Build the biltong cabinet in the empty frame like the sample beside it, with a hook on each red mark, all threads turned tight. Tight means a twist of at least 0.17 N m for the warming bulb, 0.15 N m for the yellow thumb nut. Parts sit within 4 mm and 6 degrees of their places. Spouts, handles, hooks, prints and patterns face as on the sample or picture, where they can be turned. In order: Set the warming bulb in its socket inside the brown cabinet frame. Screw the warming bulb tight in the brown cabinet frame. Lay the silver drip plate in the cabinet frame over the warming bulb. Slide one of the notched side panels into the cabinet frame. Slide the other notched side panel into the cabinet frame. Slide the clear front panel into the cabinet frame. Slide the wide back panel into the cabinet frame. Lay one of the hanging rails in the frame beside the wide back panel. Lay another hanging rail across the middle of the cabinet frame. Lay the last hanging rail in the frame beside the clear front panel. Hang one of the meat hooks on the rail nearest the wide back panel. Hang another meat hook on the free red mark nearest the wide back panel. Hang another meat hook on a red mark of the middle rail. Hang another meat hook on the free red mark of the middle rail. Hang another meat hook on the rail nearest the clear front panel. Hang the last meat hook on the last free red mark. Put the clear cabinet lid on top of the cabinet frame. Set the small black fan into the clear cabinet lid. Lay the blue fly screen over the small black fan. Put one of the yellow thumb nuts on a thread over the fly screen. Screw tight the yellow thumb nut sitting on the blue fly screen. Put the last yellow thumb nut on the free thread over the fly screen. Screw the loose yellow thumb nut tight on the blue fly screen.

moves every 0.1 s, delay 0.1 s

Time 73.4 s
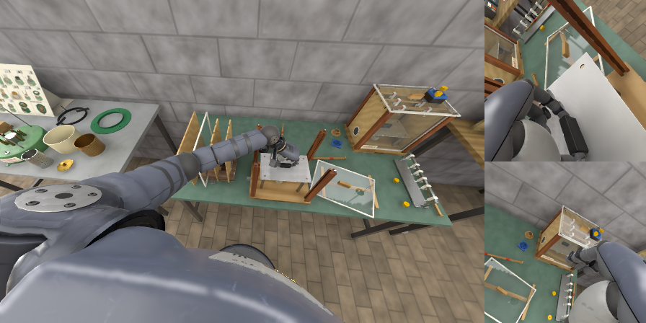C556 R619538305500600500536500593096t515488623i521606624m504606625r487607622l472604602e616503203 L547660351501599512400500509028t516483624i516425625m506455563r490458556l478459551e451609317 E521556

L500509500
hold
hold
hold
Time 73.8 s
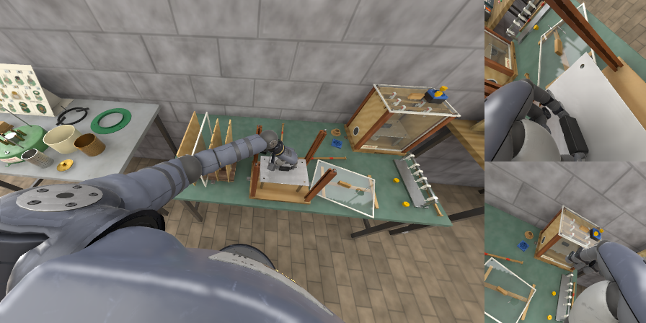C556 R619538305500600500536500593096t515488623i521606624m504606625r487607622l472604602e616503203 L547665352501599512401500511028t516483624i516425625m506455563r490458556l478459551e453610316 E521556

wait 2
L499500500
L499501501501500500500
L499503501
L500503501
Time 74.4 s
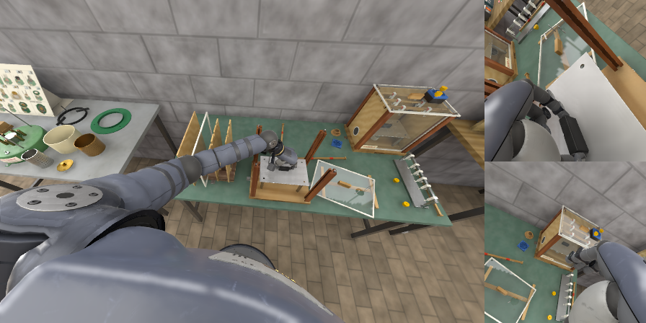C556 R619538305500600500536500593096t515488623i521606624m504606625r487607622l472604602e616503203 L547665352501599512401500511028t516483624i516425625m506455563r490458556l478459551e453610316 E521556

L500503500
L500503500
L499504499
L500504499
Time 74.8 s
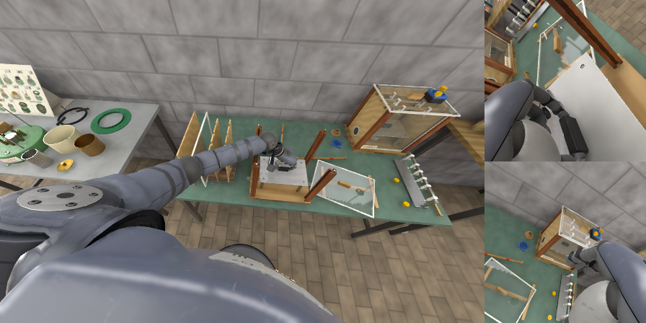C556 R619538305500600500536500593096t515488623i521606624m504606625r487607622l472604602e616503203 L547667352501599513401500511028t516483624i516425625m506455563r490458556l478459551e453610315 E521556

L500504500
L500504500
hold
hold
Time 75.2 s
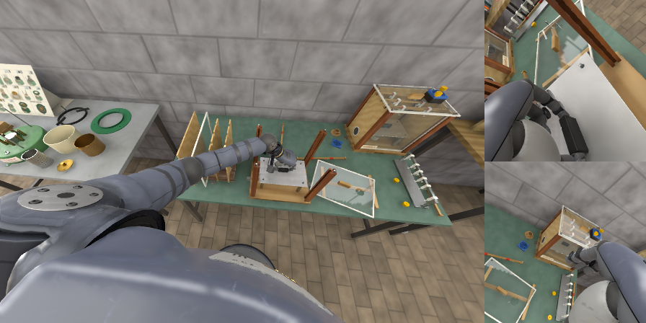C556 R619538305500600500536500593096t515488623i521606624m504606625r487607622l472604602e616503203 L547670352501599513401500511028t516483624i516425625m506455563r490458556l478459551e454611315 E521556

hold
L499501500t501483497i501517497
Lt500499500i500501500
Lt500502500i500499500
Lt500503500i500498500
Lt500503500i500497500
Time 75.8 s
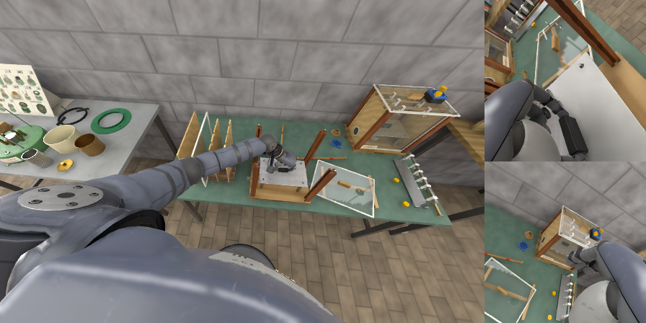C556 R619538306500600500536500593096t515488623i521606624m504606625r487607622l472604602e616503204 L547670352501599513401500511031t516485625i516423626m506455563r490458556l478459551e454611315 E521556

L500501500t500507500i500493500m500501503r500501502l500501501
Li500492500m500501507r501503503l501503503
Lt499503500i499496500m500502507r500502506l501502505
Lm500500506r500501504
